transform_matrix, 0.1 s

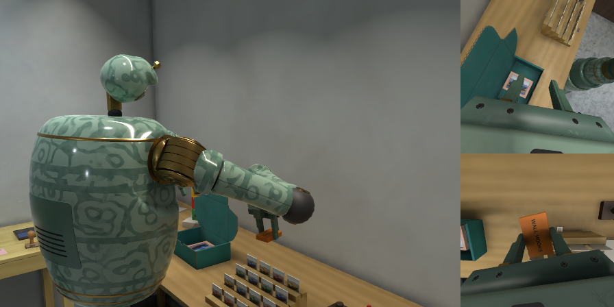R 487 -219 949, 21 -3 -98, -10 -99 0, 49. L 487 132 1045, -6 -51 -86, -100 10 1, 50. Base. Camera -678 -919 1459, 79 58 -17, 59 -81 -1
right matrix: 0.972 -0.103 0.212 0.487 -0.100 -0.995 -0.025 -0.219 0.214 0.003 -0.977 0.949; gripper: 0.049
left matrix: -0.082 -0.995 -0.056 0.487 -0.852 0.099 -0.514 0.132 0.517 0.005 -0.856 1.045; gripper: 0.050
base: 0.000 0.000 0.000

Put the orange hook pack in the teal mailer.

right matrix: 0.972 -0.103 0.213 0.487 -0.100 -0.995 -0.026 -0.218 0.214 0.004 -0.977 0.949; gripper: 0.046
left matrix: -0.082 -0.995 -0.056 0.486 -0.851 0.099 -0.515 0.133 0.518 0.005 -0.855 1.045
base: 0.005 0.052 -0.034
